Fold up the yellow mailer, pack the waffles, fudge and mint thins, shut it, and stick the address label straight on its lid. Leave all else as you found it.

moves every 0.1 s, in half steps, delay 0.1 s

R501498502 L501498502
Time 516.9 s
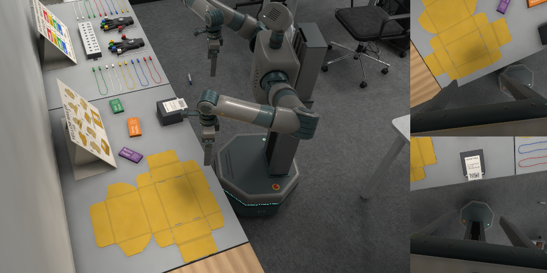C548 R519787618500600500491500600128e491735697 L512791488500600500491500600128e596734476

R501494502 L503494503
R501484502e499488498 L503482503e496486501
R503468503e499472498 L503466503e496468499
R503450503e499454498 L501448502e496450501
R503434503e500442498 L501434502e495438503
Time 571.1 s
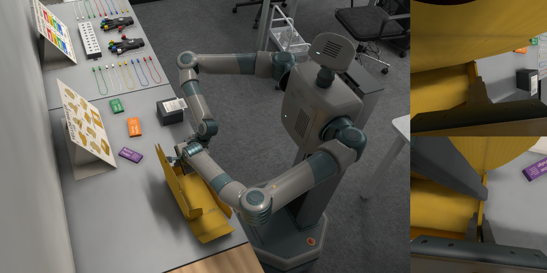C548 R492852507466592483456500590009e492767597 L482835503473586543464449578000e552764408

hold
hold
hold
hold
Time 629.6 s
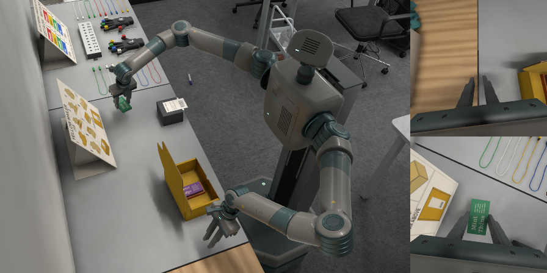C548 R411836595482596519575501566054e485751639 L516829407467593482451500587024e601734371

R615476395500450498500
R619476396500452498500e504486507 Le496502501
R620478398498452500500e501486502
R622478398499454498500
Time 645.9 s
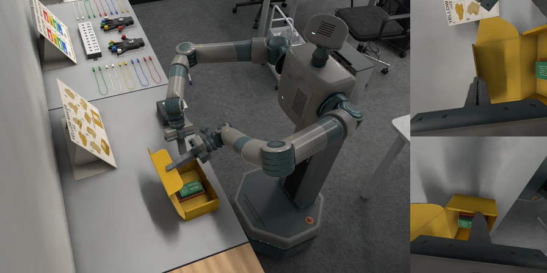C548 R491834505520588457590501543000e490769618 L475797468418542461538591518002e569725431

L521480505518498461500e527434499
L523482508518498461500
L525482508518498461500
L525482508518500461500
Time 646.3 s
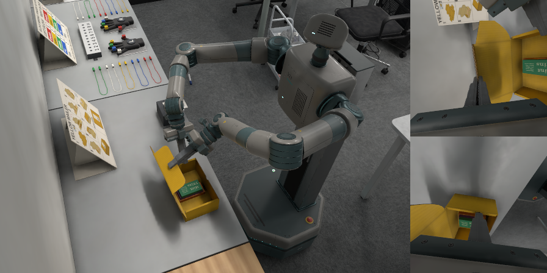C548 R491834505520588457590501543000e490769618 L478794469429562466556579526002e573715431

L523484508517500465524
L517490506512500476500
L509490504
L505494503503500495500
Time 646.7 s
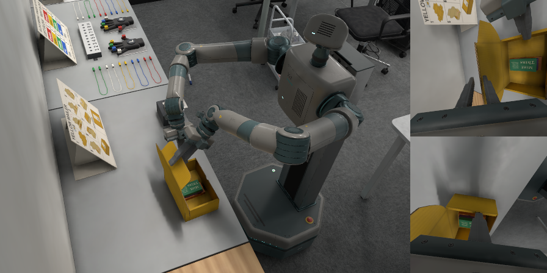C548 R491834505520588457590501543000e490769618 L481792471441576472568565532026e576711431

R504506501 L506492501500500498504
R504486501 L517478506
R503458503 L534460513500500500504
R492420506 L559438513503500497500
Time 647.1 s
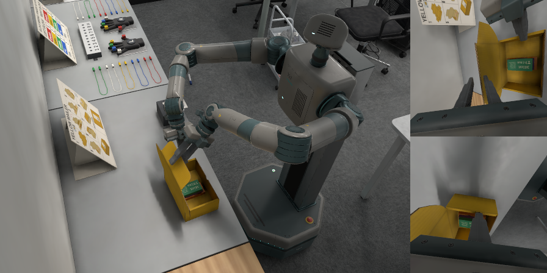C548 R491834505520588458590500543000e489769618 L482790471442577472569564533034e577709431

R478386513502500500510 L579424505506500491500e557448479
R463372518506500501507 L591428475515500481500e581458454
R450370518508500502500 L589442440521502472500e597478433
R440374516510500502505 L577464408527504466500e598508419
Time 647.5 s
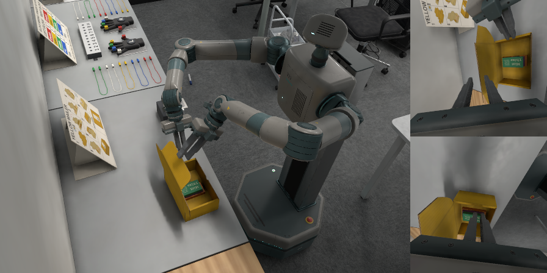C548 R488818507520589459590500543004e488759619 L493780471446580475572559535034e588702426

R433378512512498503508 L559480387532504463496e588530421
R424382508516498504500 L539496378532504461500
R414392505520498503511 L521510375532504461500
R403418501528500505500 L501530379532504461500
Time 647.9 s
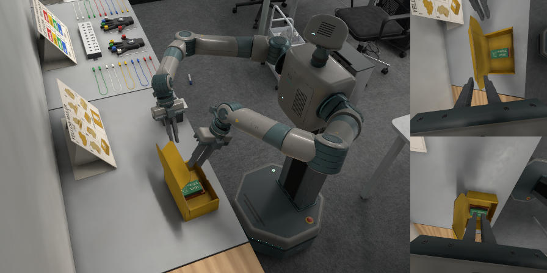C548 R477800509519592465590499544023e488747613 L502777454463592490583538542030e600707415

R400452496533500506505 L487548386531504460500
R419498494533500508500 L476570397530504462500
R445532497527500507500 L470586414530504462497e419582519
R473540501519500507500 L474590440527504467497
